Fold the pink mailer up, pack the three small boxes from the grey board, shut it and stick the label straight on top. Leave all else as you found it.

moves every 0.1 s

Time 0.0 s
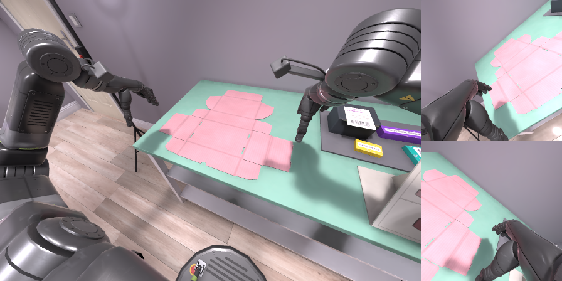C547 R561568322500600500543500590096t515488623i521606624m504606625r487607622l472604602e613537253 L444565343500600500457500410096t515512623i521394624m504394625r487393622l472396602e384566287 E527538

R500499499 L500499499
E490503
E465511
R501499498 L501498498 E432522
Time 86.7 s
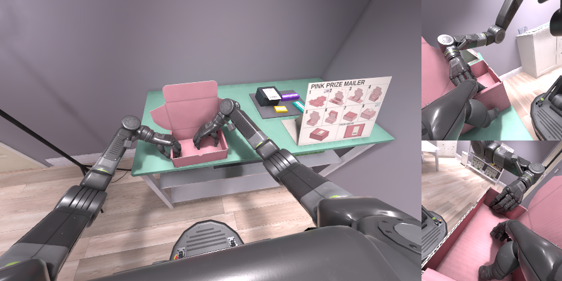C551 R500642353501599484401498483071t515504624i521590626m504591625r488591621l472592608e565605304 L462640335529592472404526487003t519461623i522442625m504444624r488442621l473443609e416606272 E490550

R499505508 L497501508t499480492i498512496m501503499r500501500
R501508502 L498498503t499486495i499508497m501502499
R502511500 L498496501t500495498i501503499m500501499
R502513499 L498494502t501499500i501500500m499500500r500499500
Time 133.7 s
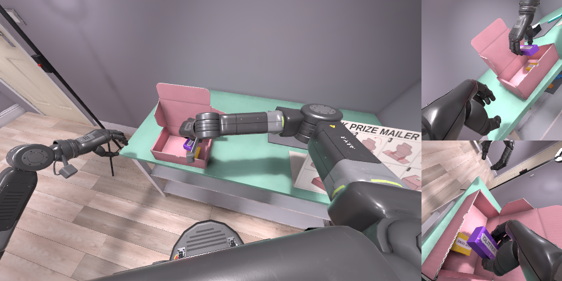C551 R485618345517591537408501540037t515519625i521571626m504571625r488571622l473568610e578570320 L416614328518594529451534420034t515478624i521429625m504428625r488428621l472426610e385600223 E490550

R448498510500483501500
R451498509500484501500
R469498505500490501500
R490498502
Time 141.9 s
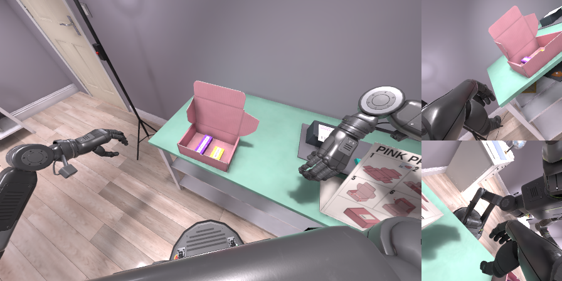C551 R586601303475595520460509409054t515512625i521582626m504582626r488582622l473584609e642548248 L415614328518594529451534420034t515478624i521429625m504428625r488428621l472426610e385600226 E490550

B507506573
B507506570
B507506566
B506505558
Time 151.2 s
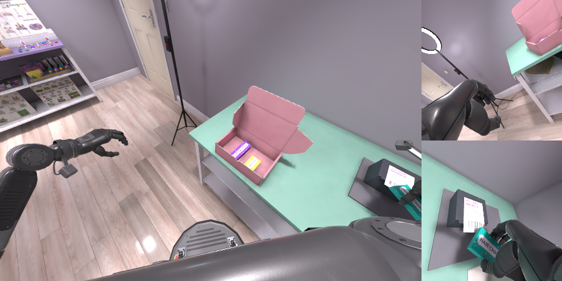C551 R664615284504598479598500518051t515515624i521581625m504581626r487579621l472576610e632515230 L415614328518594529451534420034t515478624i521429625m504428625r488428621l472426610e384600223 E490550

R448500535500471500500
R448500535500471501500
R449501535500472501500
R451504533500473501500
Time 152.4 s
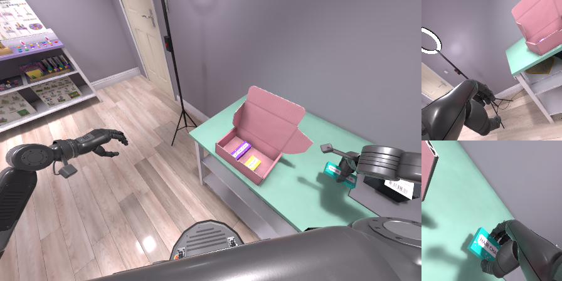C551 R628622307516598486564501577051t515515624i521581625m504581626r487579621l472576610e638525242 L415614328518594529451534420034t515478624i521429625m504428625r488428621l472426610e384600223 E490550

B499501500
B494507500
B485519500
B476530501
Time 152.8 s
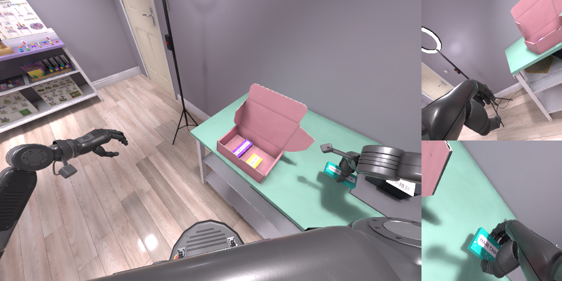C552 R627623306515598486564502577051t515515624i521581625m504581626r487579621l472576610e637525241 L414614327518594529450534420034t515478624i521429625m504428625r488428621l472426610e384600222 E490550

R495494495501500499500 B471534501
B473531501
B481522500
B492510500
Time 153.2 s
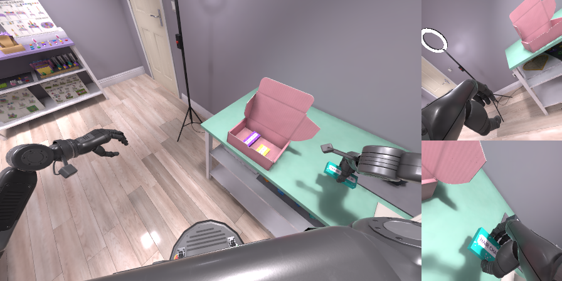C551 R629620308517598487564499577051t515515624i521581625m504581626r487579621l472576610e640525245 L416614329519594530451535420034t515478624i521429625m504428625r488428621l472426610e387600226 E490550

hold
hold
hold
hold
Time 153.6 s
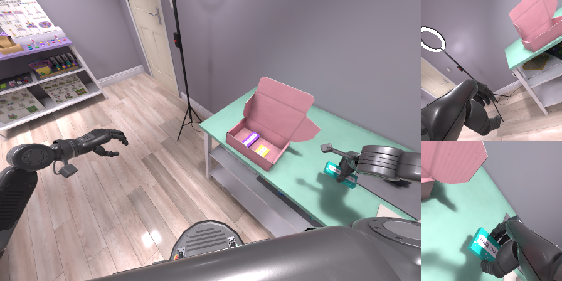C552 R628622307516598486564501577051t515515624i521581625m504581626r487579621l472576610e637525240 L415614328518594529451534420034t515478624i521429625m504428625r488428621l472426610e384600222 E490550

hold
hold
hold
hold
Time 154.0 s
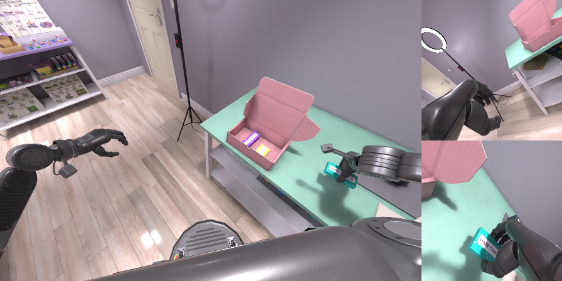C551 R628621307516598487564500577051t515515624i521581625m504581626r487579621l472576610e638525242 L415614328518594529451534420034t515478624i521429625m504428625r488428621l472426610e385600223 E490550

hold
hold
R485487506500493500500
R469477512500485500500
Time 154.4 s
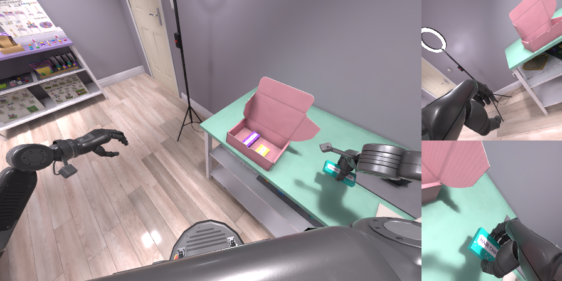C551 R624618309517598488558500581051t515515624i521581625m504581626r487579621l472576610e637525241 L415614328518594529451534420034t515478624i521429625m504428625r488428621l472426610e384600223 E490550

R456481519500478500500
R450493524500474500500
R448499528500473500500i500495500m500495499r500499500
R449500531500472500500
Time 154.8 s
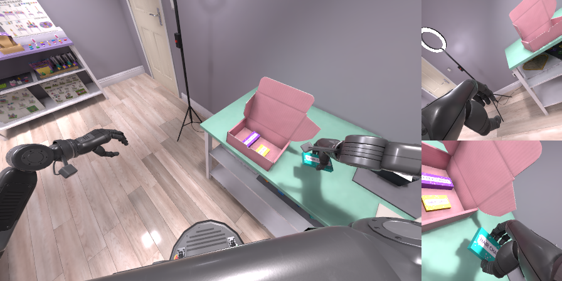C551 R604615319520598495525500597051t515515624i521581625m504581626r487579621l472576610e639530247 L415614328518594529451534420034t515478624i521429625m504428625r488428621l472426610e384600223 E490550

R451500533500472500500
R453500534500472500500
R454499535500473501500
R454499536500473501500
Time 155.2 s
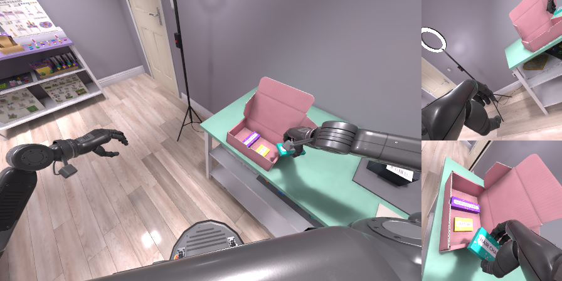C551 R584615333520598502485501599051t515515624i521581625m504581626r487578621l472576610e640547260 L415614328518594529451534420034t515478624i521429625m504428625r488428621l472426610e384600223 E490550

R454499536501472500500
R453499537501471500500
R454499537501472500500
R455500536500472500500e477533538
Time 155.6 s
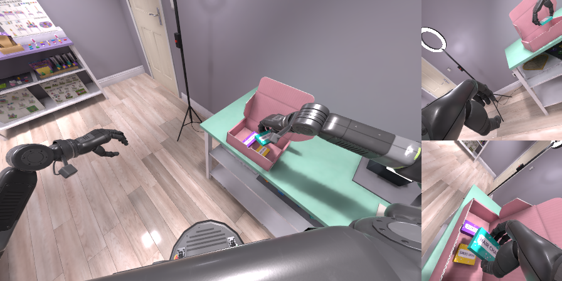C551 R564615348518598510447501585051t515515624i521581625m504581626r487578621l472576610e634567274 L415614328518594529451534420034t515478624i521429625m504428625r488428621l472426610e384600223 E490550

R458505533500474500500
R463507529501477500500
R478506517501487500500
R493502506501495500500
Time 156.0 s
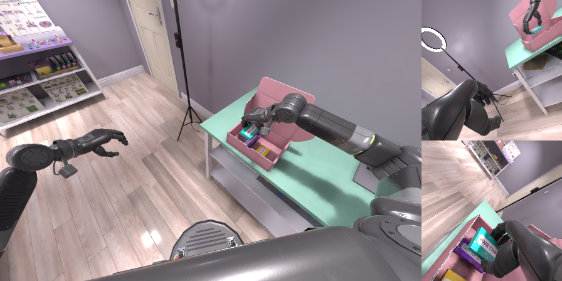C551 R552618358515598515427501568051t515515624i521581625m504581626r487578621l472576610e624576287 L415614328518594529451534420034t515478624i521429625m504428625r488428621l472426610e385600222 E490550

hold
hold
hold
hold
hold
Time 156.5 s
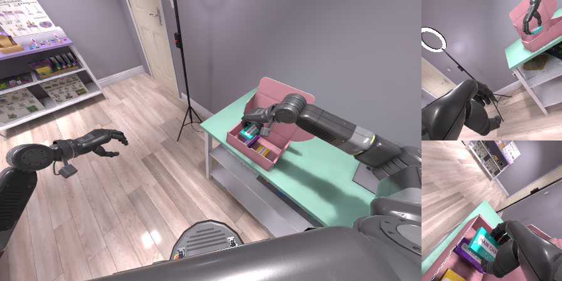C551 R552618358514598515426500568051t515515624i521581625m504581626r487578621l472576610e624576287 L415614328518594529451534420034t515478624i521429625m504428625r488428621l472426610e385600223 E490550

R501499499
R501499498
hold
hold
hold
